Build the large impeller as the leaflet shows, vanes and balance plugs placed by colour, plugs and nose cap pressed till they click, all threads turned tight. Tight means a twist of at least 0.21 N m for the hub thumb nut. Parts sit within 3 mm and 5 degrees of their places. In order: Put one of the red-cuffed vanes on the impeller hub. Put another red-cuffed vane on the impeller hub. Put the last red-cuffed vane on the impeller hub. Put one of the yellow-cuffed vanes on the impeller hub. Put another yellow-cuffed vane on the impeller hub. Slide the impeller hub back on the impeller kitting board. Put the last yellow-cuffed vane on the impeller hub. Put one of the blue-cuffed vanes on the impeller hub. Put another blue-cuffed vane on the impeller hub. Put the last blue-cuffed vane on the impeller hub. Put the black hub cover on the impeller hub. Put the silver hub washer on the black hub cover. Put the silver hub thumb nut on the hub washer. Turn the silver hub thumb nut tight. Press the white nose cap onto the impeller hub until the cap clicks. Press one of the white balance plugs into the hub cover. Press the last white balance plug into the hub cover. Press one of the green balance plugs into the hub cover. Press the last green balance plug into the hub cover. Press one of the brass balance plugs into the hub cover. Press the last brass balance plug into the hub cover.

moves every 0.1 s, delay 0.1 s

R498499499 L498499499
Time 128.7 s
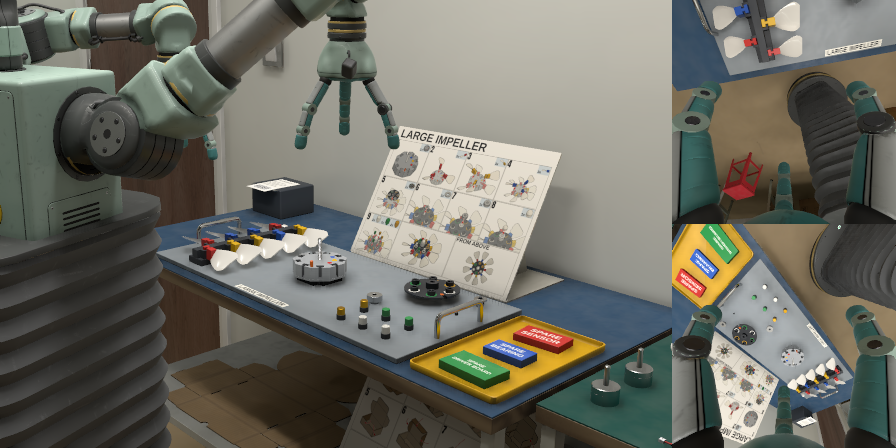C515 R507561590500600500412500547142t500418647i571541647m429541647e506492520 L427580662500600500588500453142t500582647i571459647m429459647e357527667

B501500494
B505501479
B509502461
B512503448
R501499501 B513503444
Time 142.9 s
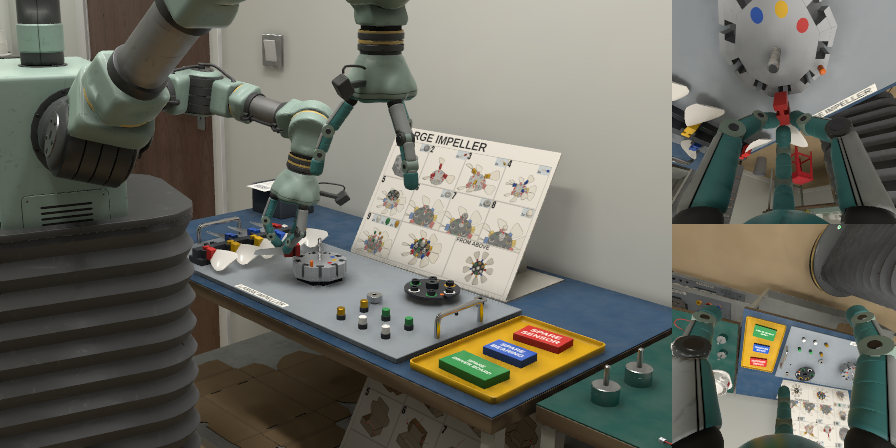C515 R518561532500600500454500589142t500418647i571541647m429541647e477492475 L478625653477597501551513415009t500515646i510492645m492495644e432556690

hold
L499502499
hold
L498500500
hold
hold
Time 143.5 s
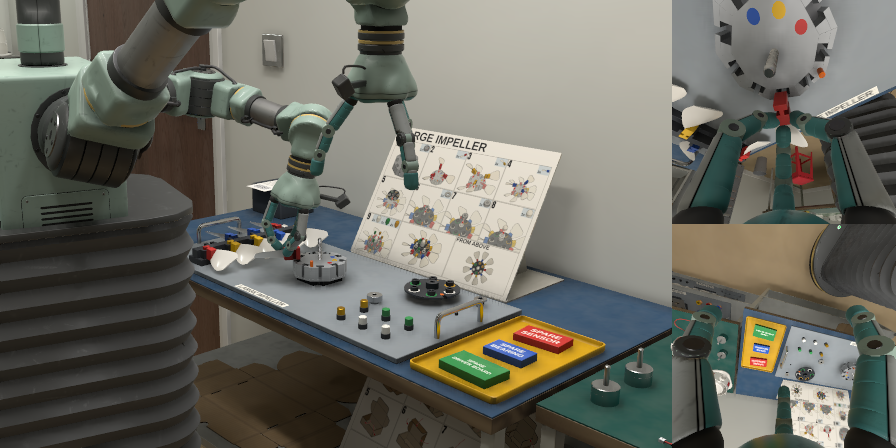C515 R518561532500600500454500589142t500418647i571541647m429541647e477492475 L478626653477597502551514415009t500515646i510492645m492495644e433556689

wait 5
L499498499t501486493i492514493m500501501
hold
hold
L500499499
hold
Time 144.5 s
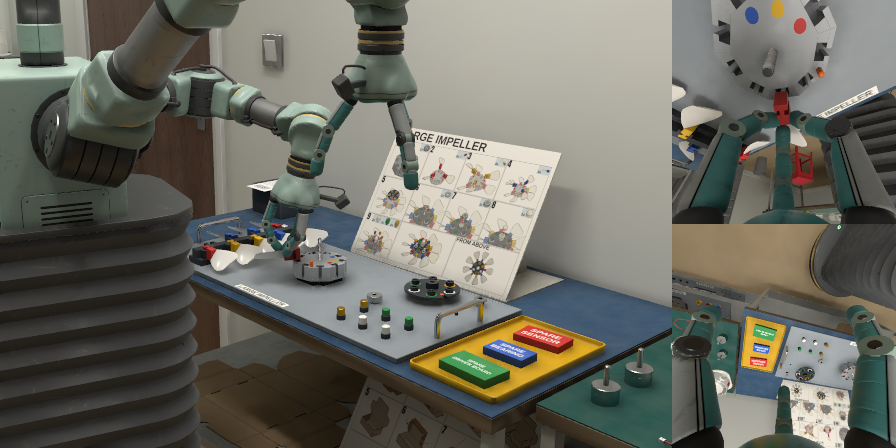C515 R518561532500600500454500589142t500418647i571541647m429541647e477492475 L478626653477597502551514415009t500515646i511492646m493494644e433556689

hold
hold
L499499500
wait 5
L499500500501499501500
L499501500502498502500
L499502500
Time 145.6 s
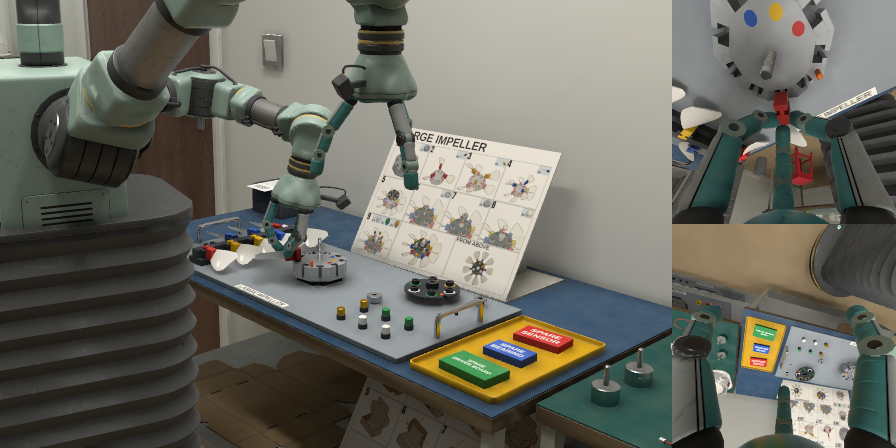C515 R517561532500600500454500589142t500418647i571541647m429541647e476492475 L478626652477597502551514415009t500515646i511492646m493494644e433556689

L499504500
L499506500
L498509500
L498511500
L498512500
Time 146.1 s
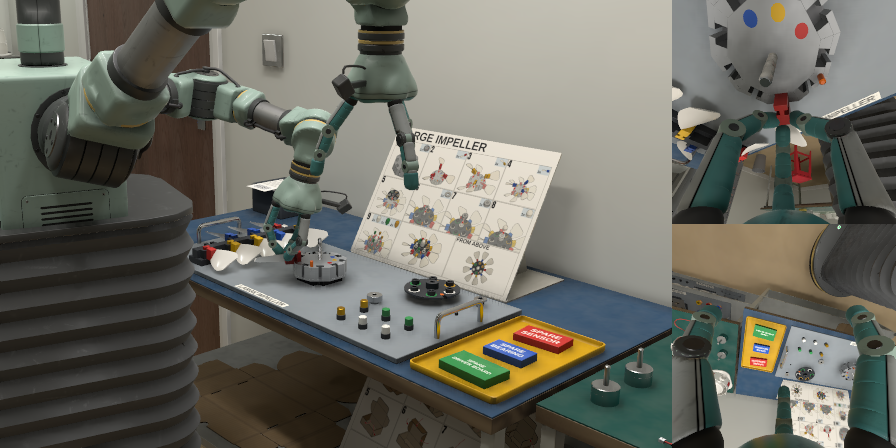C515 R518561532500600500454500589142t500418647i571541647m429541647e477492475 L478629652475597503552516416009t500515646i511492646m493494644e434557688

L499511500
L499508500
L499505500
Lt501486492i493513493
Lt501484492i492515492m500502500
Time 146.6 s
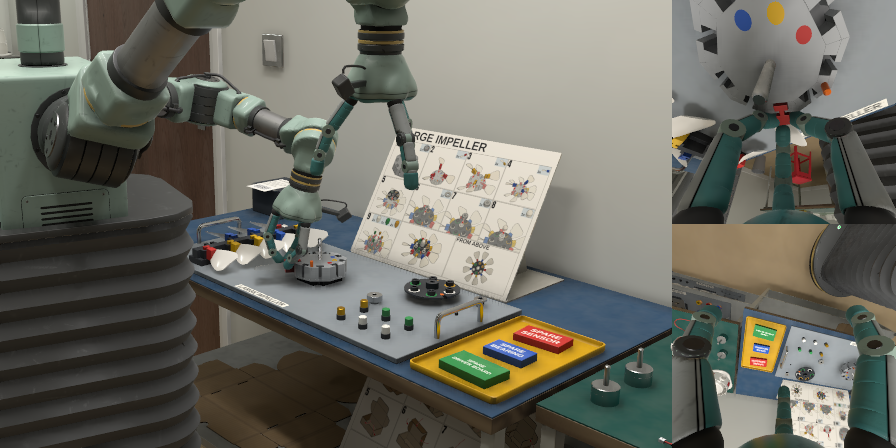C515 R517561532500600500454500589142t500418647i571541647m429541647e477492475 L478632652475597503552516416008t500515646i510492645m493494645e435560687

Lt501483491i490516491m502503499
Lt501483490i489518489m503504497
Lt501483490
Lt501487493i490510492m502503498
Lt500496498i497505498m500501500
L498502500t500501500i501500500m498499501
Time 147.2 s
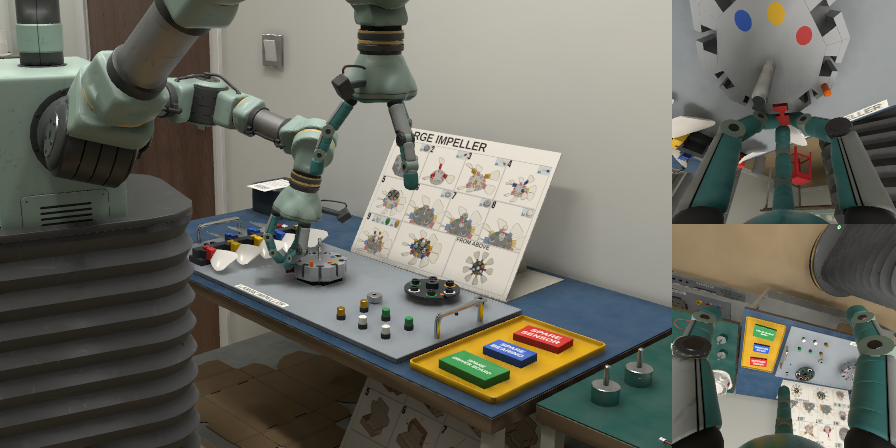C515 R517561532500600500454500589142t500418647i571541647m429541647e477492475 L478633652475597503552516416007t500514646i509492645m494495643e435560687

Lt500502500i503499500m497499501
Lt500503500i504499500m496498501
Lt500504500i505499501m495498501
L498497500t500505500i509499501m492496501
L498488500i510499502m492497501
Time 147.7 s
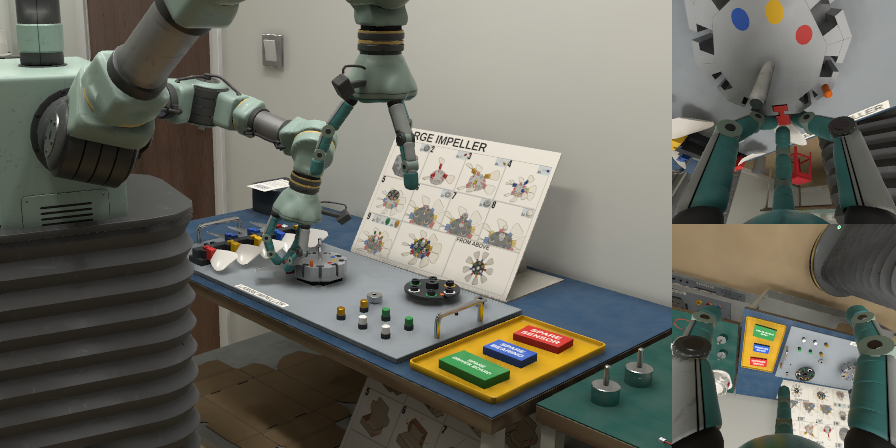C515 R517561532500600500454500589142t500418647i571541647m429541647e477492475 L478633652475597503552516416015t500518646i511489645m490493645e435560687

L498477503500501500500i510500502m494497501
L496469516499507499500i508500502
L493467532499514497500i504500501m498499501
L489474551499522496500i499500500
L487483566499528494500i497500500
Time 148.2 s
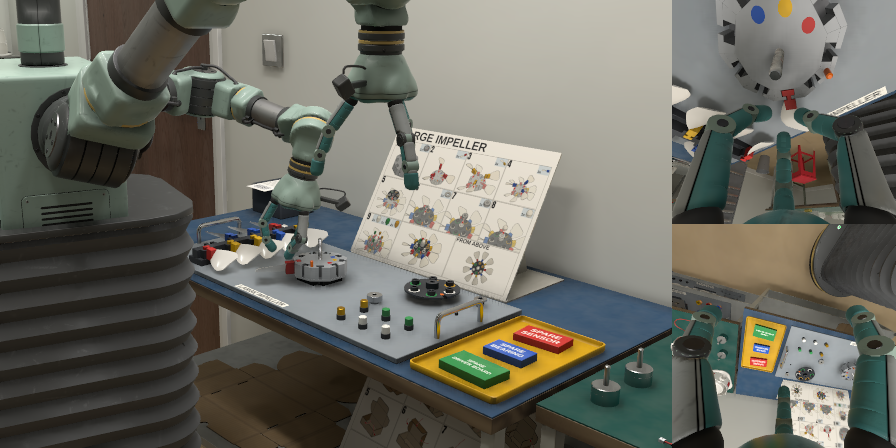C515 R518561532500600500454500589142t500418647i571541647m429541647e476492475 L477626656476597504547515413030t500522646i523489647m482489646e432555690

L485492576498533494500
L484496581498535494500
L484498582497536494500
L484498582497536494500
L485498582496536494500
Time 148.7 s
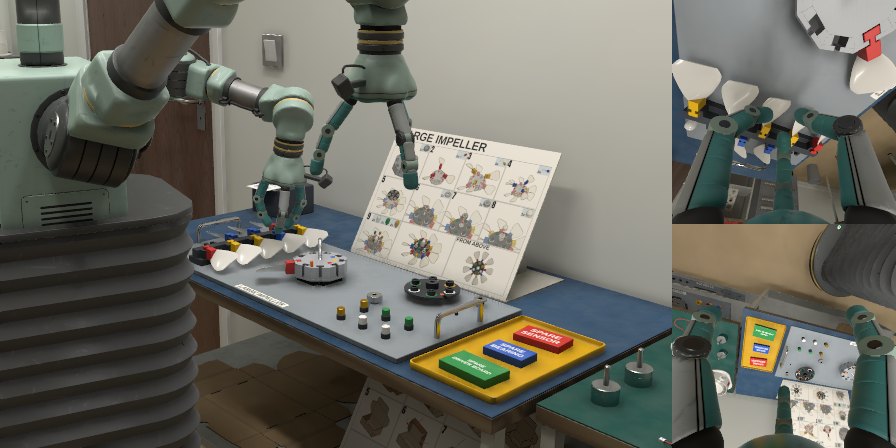C515 R517561532500600500454500589142t500418647i571541647m429541647e477492475 L473622684486599509509510401029t500522646i520489647m481489646e415547700

L485498581496535495500
L485500576496533495500
L487502569496530496500
L489507554497524497500
L492512539498518498500
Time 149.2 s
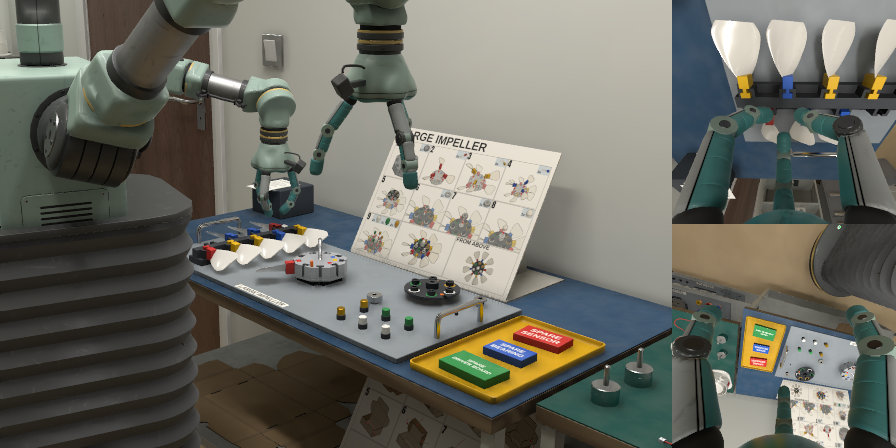C515 R517561532500600500454500589142t500418647i571541647m429541647e477492475 L467622714497600507465505407028t500522646i520489647m481489646e400547706

L495515523499511499500
L497514511
L499509503
hold
hold
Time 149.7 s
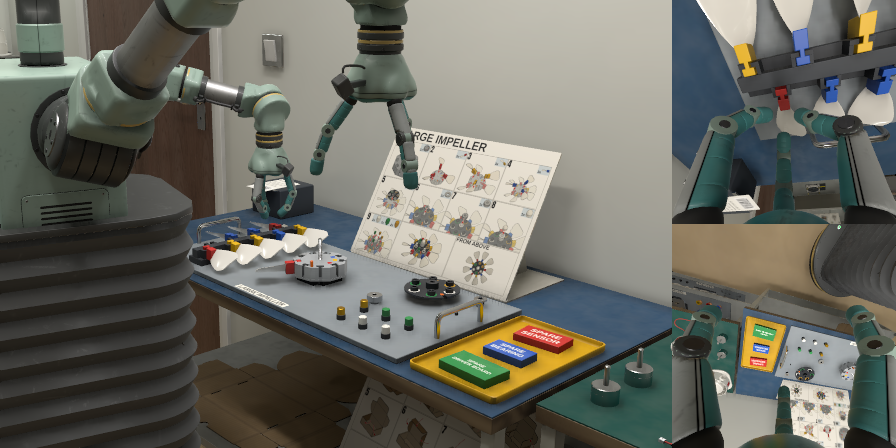C515 R517561532500600500454500589142t500418647i571541647m429541647e477492475 L466628725500600505450504413028t500522646i520489647m481489646e399550707

hold
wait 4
L500498498
hold
hold
L499498499
